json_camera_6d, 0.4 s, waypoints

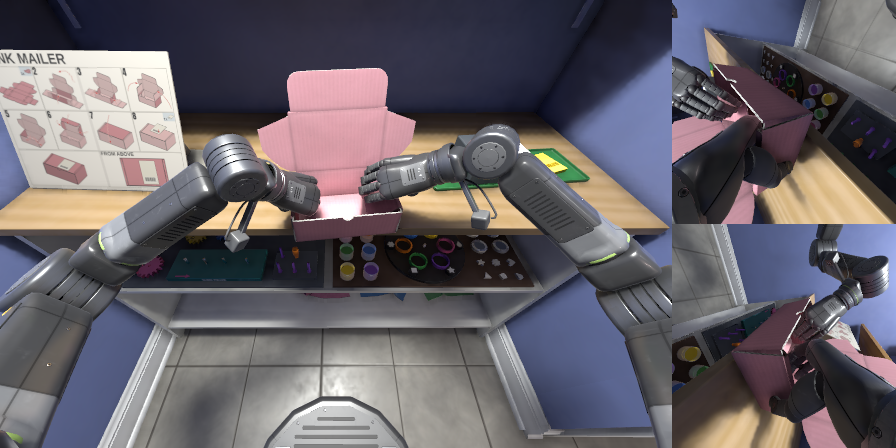R 103 -67 541, -17 3 98, -96 20 -17, 44, tips 15 19 124, 21 78 125, 4 79 125, -12 75 122, -27 77 109. L -91 -41 552, -25 -1 97, -95 -21 -24, 4, tips 13 -38 123, 18 -58 125, 4 -55 124, -12 -50 121, -27 -54 108. Base. Head 0 40. Camera 1266, 0 -66 -76
{"right": {"position": [0.103, -0.067, 0.541], "rotation": [0.202, 0.979, 0.001, -0.964, 0.199, -0.175], "gripper": 0.044, "thumb": [0.015, 0.019, 0.124], "index": [0.021, 0.078, 0.125], "middle": [0.004, 0.079, 0.125], "ring": [-0.012, 0.075, 0.122], "little": [-0.027, 0.077, 0.109]}, "left": {"position": [-0.091, -0.041, 0.552], "rotation": [-0.202, 0.978, -0.044, -0.948, -0.207, -0.243], "gripper": 0.004, "thumb": [0.013, -0.038, 0.123], "index": [0.018, -0.058, 0.125], "middle": [0.004, -0.055, 0.124], "ring": [-0.012, -0.050, 0.121], "little": [-0.027, -0.054, 0.108]}, "base": [0.000, 0.000, 0.000], "head": [0.002, 0.698]}

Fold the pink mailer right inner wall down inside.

{"right": {"position": [0.110, -0.065, 0.548], "rotation": [0.210, 0.978, 0.005, -0.964, 0.208, -0.165], "gripper": 0.029, "thumb": [0.016, 0.029, 0.123], "index": [0.021, 0.070, 0.125], "middle": [0.004, 0.073, 0.125], "ring": [-0.012, 0.070, 0.122], "little": [-0.027, 0.072, 0.109]}, "left": {"position": [-0.091, -0.041, 0.552], "rotation": [-0.208, 0.977, -0.045, -0.945, -0.212, -0.248], "gripper": 0.000, "thumb": [0.013, -0.069, 0.107], "index": [0.020, -0.037, 0.116], "middle": [0.005, -0.052, 0.122], "ring": [-0.012, -0.049, 0.120], "little": [-0.027, -0.054, 0.108]}, "base": [0.000, 0.000, 0.000], "head": [0.002, 0.697]}
